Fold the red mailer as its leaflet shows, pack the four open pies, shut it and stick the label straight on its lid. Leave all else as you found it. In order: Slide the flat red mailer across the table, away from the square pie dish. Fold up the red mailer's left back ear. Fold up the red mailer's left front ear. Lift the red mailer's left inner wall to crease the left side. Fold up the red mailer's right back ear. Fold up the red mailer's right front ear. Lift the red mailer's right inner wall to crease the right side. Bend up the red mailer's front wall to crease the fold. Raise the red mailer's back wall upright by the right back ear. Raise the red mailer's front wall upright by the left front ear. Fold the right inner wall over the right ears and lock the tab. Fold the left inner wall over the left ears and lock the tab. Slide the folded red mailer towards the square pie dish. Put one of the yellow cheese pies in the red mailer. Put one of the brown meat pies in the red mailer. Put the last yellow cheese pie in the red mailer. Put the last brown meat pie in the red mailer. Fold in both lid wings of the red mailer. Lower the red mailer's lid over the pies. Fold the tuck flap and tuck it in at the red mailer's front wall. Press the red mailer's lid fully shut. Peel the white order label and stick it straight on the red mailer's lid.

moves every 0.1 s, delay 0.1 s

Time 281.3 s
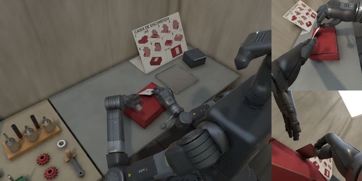C545 R525715460456539581471409528000t516543623i523552625m506551624r490543556l478542551e625720451 L493723435511599503470507405030t555396575i526357597m504347602r482357601l460378585e484706341

R508518493 L511500508
R507517494 L516502511
R505511497 L519504513
R502504499 L519504513
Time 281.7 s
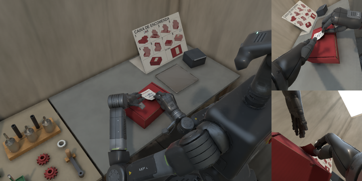C545 R528722458456539581471409528000t516543623i523552625m506551624r490543556l478542551e627722449 L498724439511599503470507405030t555396575i526357597m504347602r482357601l460378585e486708344

L519504512
L517504511
L512503508
hold
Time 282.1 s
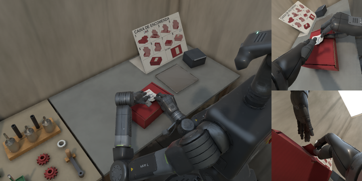C545 R528723458456539581471409528000t516543623i523552625m506551624r490543556l478542551e627722449 L504726443511599503470507405030t555396575i526357597m504347602r482357601l460378585e488709348

hold
hold
hold
Rt505531482i495479488m499481487
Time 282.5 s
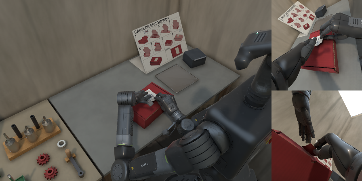C545 R528723458456539581471409528000t516543623i523552625m506551624r490543556l478542551e627722449 L505726444511599503470507405030t555396575i526357597m504347602r482357601l460378585e488710349

R501499500500498501500
R502499501500495501500
R503499502501492500500
R503499502500491500500i494481489
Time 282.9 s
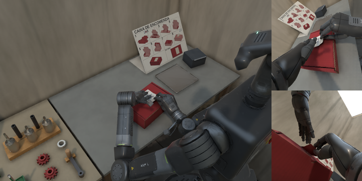C545 R528723458451539578470408526000t516542623i524551625m506551624r490543556l478542551e629721451 L505726444511599504470507405030t555396575i526357597m504347602r482357601l460378585e488710349

R502499501500493500500
hold
hold
hold
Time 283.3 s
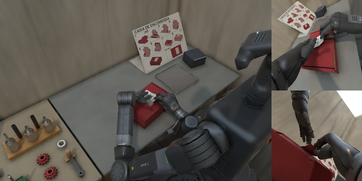C545 R528723458446539575468408524000t516542623i524551625m506551624r490543556l478542551e632719454 L505726444511599503470507405030t555396575i526357597m504347602r482357601l460378585e488710349

hold
R501500500500501500500
R501500500500502500500
R501499499500503500500
R501499499500504500500
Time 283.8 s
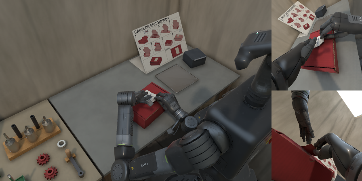C545 R528723458448539576468408525000t516542623i524551625m506551624r490543556l478542551e631720453 L505726444511599503470507405030t555396575i526357597m504347602r482357601l460378585e488710349

hold
R500499500
hold
hold
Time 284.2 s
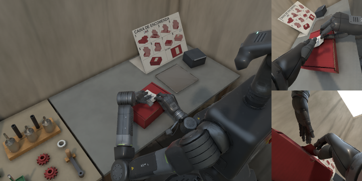C545 R528723458450539577469408526000t516542623i524551625m506551624r490543556l478542551e630720452 L505726444511599503470507405030t555396575i526357597m504347602r482357601l460378585e488710349

hold
L501507500
L502516500
L503521500
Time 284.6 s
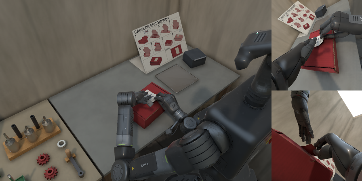C545 R528723458450539577469408526000t516542623i524551625m506551624r490543556l478542551e630720452 L505729444511599503470507405030t555396575i526357597m504347602r482357601l460378585e489710348

L503520500
L501517500
Rt503524488i495485492m499485491 L500514499r500498497
Rt501509497i498495498m500495497 L500511498r500499498
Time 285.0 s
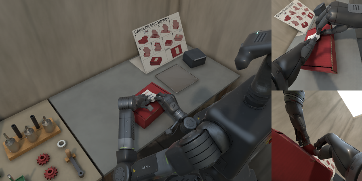C545 R528723458450539578469408526000t516542623i525551625m506551624r490543556l478542551e630720452 L505735444511599506470509405031t555396575i526357597m505344599r483355598l460378585e491712346

Rt500499500i499501500m500501500 Lr499499499
Li500499499m499503504r499500499
Rt500499500i500502500m500502500 Li501499499m499504505
Rt500498500i500503500m500502500 Li501499499r498501500
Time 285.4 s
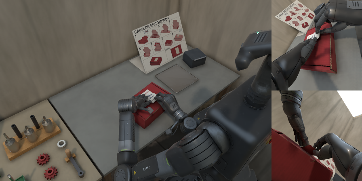C545 R528723458450539578469408526000t516540623i524553625m506553625r490543556l478542551e630720452 L505736444511599507470510405032t555396575i526355595m505343598r483353595l460378585e491713345

Rt500494500i500507500m500507500r500499501l500499501 Li501500500m499506507r498501500
Rt500492500m500507500r500499502l500500503 Lm499506507r498502501
Rt499492501i500505501r500498506l500499504 Lm499507507r498502500
Rt499493501r500499504l501498506 Lm499506507r498501499
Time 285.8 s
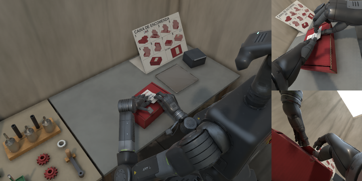C545 R528723458450539577469408526012t516533623i524559625m506560625r490542558l478541554e630720452 L506736444511599507470510405032t555396575i527355595m504344599r482353596l460378585e491713345

Ri499501500r500497504 Lm499507508r498500498
R502501500i499501500m500501501r500498503l501500502 Lm500507508r499501499
R503502498t498499501r500499503l501500502 Lm500509509r499502500
Rr500500502 Lm499509510r500502501
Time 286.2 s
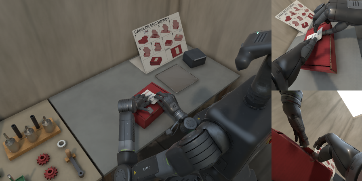C545 R529723457450539578469408526018t516528624i524561625m506561626r490539563l478540558e630721451 L505736444512599507470510405032t555396575i527355595m505344598r481354593l460378585e491713345

R502500499t498501500r500500502 Lm499509510r500502502
R502499499t498501500r500501502 Lm499510511r501502503
Rt498502500 Lm499509510r501502504
R502499499 Lm499509510r501502504
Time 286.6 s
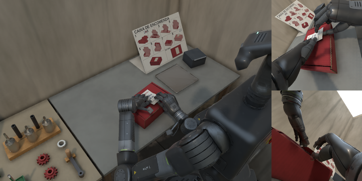C545 R529723457450539578469408526017t515529625i523561625m506561626r490540566l479540559e630721451 L505736444512599507470510405032t555396575i527355595m505344599r482355594l460378585e491713345

Rt498502499 Lm498510511r501502504
R502500500t498502499
R502500499t498502499 Lm498510511r501503504
Rt500501500 Lm498511512
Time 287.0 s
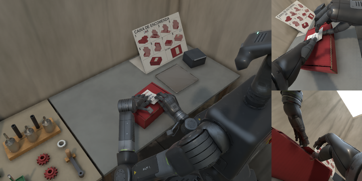C545 R529723457450539578469408526015t514532624i523561625m506561626r490540566l479540559e631721451 L506736444512599507470511405031t555396575i527355595m505345600r482355596l460378585e491713345

Rt501501500 Lm498512512r501503504
R500499500 Lm498512512r501503504
Lm498512512r501503504
Lr501503504
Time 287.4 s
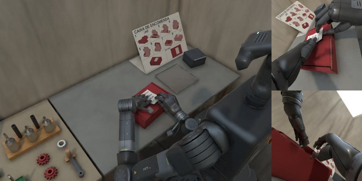C545 R530723456450539578469408526014t514532624i523561625m506561626r490540566l479540559e631721451 L506736444512599508470511405031t555396575i527355595m504346601r482355597l460378585e491713345

Lm498512512
hold
hold
R500500501
R499500501 L500506498
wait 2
Lm498512512
hold
Lr501502503
hold
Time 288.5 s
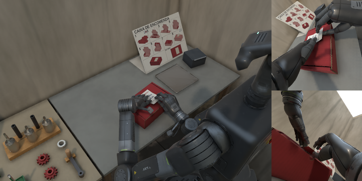C545 R529723456450539578469408526014t514532624i523561625m506561626r490540566l479540559e631721451 L506735444512599508470511405031t555396575i527355595m504346602r482355598l460378585e491713345

R501500500 Lr500502502
Lr500502502
R502500499
hold
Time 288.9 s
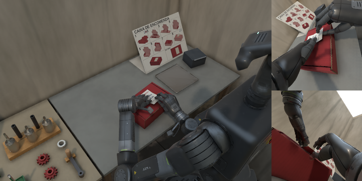C545 R530723456450539578469408526014t514532624i523561625m506561626r490540566l479540559e631721451 L506735444512599508470511405030t555396575i527355595m504347603r483356599l460378585e491713345

R501500499
R502500499 Lr500501500
R503500497
R504500497e501499501 Lm499511510r500500499
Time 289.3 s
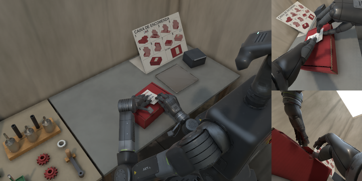C545 R531723455450539578469408526014t514532624i523561625m506561626r490540566l479540559e632721451 L506735444512599508470511405030t555396575i527355595m504347603r483356599l460378585e491713345

R503499497
R503499497 Lr499500498
R504500497 Lm499510510r499500498
R503500498 Lr499499497
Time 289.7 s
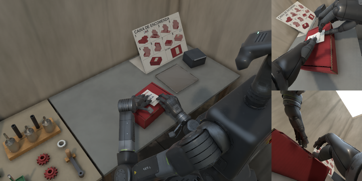C545 R532723454450539577469408526014t514532624i523561625m506561626r490540566l479540559e632721451 L506735444512599508470511405030t555396575i527355595m504347603r483356599l460378585e491713345

Lr499498496
R500499500 Lm499510510r499498495
Lr499497494
Lr499497494
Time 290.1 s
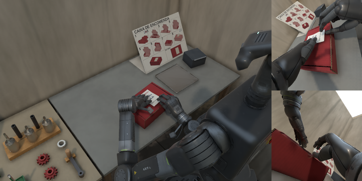C545 R532723453450539578469408526014t514532624i523561625m506561626r490540566l479540559e632721450 L506735444512599508470511405031t555396575i527355595m504346602r482354595l460378585e491713345

R502499500 Lr500500499
R511496497 Lr500501502
R521493495t501498500i500502500m500502500
R528491501 Lr501501503
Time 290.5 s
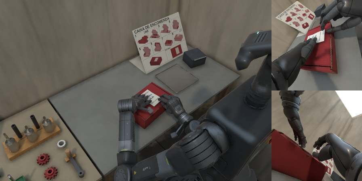C545 R536722452450539577469408526014t515532624i523561625m506562626r490540566l479540559e636721451 L506736444512599508470511405031t555396575i527355595m504346601r482354595l460378585e491713345

R530491509t500497500i500502500m500502500e527490512 Lm499512511r501502503
R530490516t500497500i500503500m500503500e528486516
R528490518 L500504499
R524490519t500496500i500505500m500505500 L501498499m499512512r500501501
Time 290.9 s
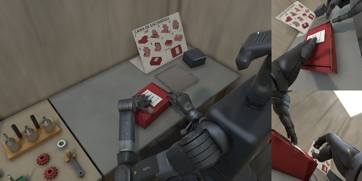C545 R548718456450539577469408526021t515529624i523565625m506565626r490540566l479540559e647716456 L506735444512599508470511405031t555396575i527355595m504347601r483355597l460378585e491713345

R519491519t500498500i500502500m500502500 L504491498496500501500m499513512
R516491519t500495500i500505500m500505500 L513491495497501503500m499512512
R515491519t500498500i500502500m500502500 L521497490498501504500m500507507
R516490519t500494500i500506500m500506500 L521504490499501504500m501504504
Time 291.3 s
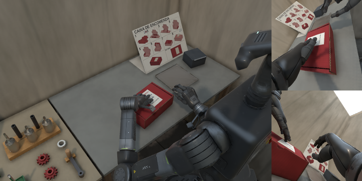C545 R555715464450539577469409526030t515525624i524569625m506569626r490540566l479540559e655711460 L510733443509599506469509405026t555396575i527355595m502355610r483355597l460378585e491713345

R516490518t500498500i500502500m500501500e518481512 L515508491m502501501
R516491519t500493500i500506500m500506500 L508512494498501501500m502501501
R514492520t500498500i500501500m500501500 L503514496m503501501
R513493520t500493500i500506500m500507500 L500512498
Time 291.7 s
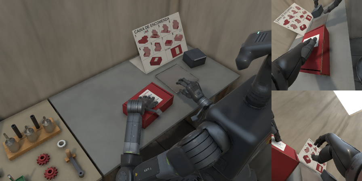C545 R561711471450539577469408526039t515520624i524574625m506574626r490540566l479540559e663703464 L514735440507599508469510406030t555396575i527355595m503348603r483355597l460378585e493714342

R512494521t500498500i500501500m500501500 Lm503504505
R512494522t500493500i500507500m500507499 Lr500500501
R512494522t500499500i500501500m500501499
R512494521t500494500i500507500m500507500 Lm502506506r500501501
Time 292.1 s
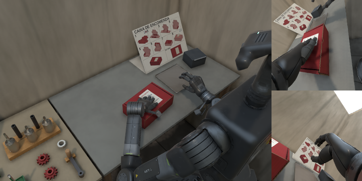C545 R566709479450539577469408526049t514515624i524579625m506579625r490540566l479540559e669696466 L513736440507599509469511406031t555396575i527355595m505345600r483354597l460378585e493715341

R511494521t501498500i500502500m500502500 Lm501506507r499500500
R511494521t501493500i500507500m500507500 L501505499496501501500m501506506
R510494520t500494500i500505500e511480505 Lm501508508r500501501
R507496513t500495500 Lm501508508r500502502
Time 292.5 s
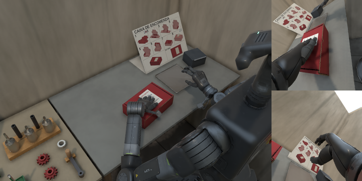C545 R571707487450539577469408526061t515509624i524585626m506585625r490540566l479540559e675689468 L514736440507599509468510406032t555396575i527355595m504344599r482354596l460378585e493715341

L500504499m501510510
Lr501502502
hold
Lr501502502
Lm501509510
Lm501510510r500502502
R498499499
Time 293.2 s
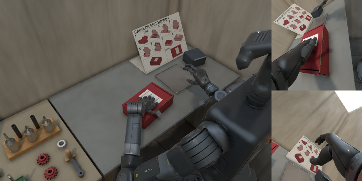C545 R572706489450539577469408526064t515507624i524586626m506586625r490540566l479540559e676687468 L514736441507599509468511406031t555396575i527355595m504346600r483355597l460378585e493714341

Lm502510511r500502503
Lm502510511r500502503
hold
Lr500502502
Lm501511511
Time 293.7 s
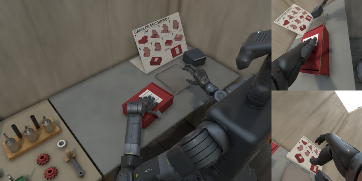C545 R571706489450539577469408526064t515507624i524586626m506586625r490540566l479540559e675687468 L514736441507599509468511406031t555396575i527355595m504346601r483356598l460378585e493714341

Rt500497500i500503500m500503500 L501501498
L501493498r500501501
Rt500495500i500505500m500505500 L507490494m502511511
Rt500497500i500503500 L515493486r500499499e503503497
Rt500495500i500504500m500505500 L518499482m501507506
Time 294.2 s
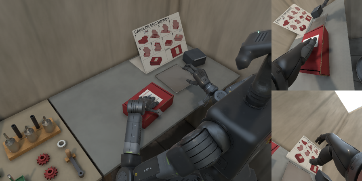C545 R571706489450539577469408526072t515504624i524590626m506590625r490540566l479540559e675687468 L515733439507600507468509406027t555396575i527355595m505353609r483357599l460378585e493714341

Ri500503500 L515505483
Rt500495500i500505500m500505500 L508509489m500504503r500499499
L503513493m500502502
Rt500496500i500505500m500505500 L500513496m501501501
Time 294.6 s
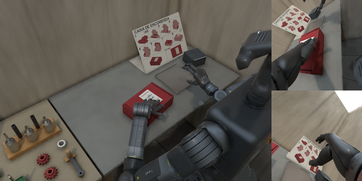C545 R571706488450539577469408526082t515498624i524595626m506595625r490540566l479540559e675687468 L520734434507599508468509406028t555396575i527355595m504351607r482355598l460378585e495716337

Rt500497500m500503500 Lm502502502
Lm502503503
hold
Rt500497500i500502500m500503500 L500505499
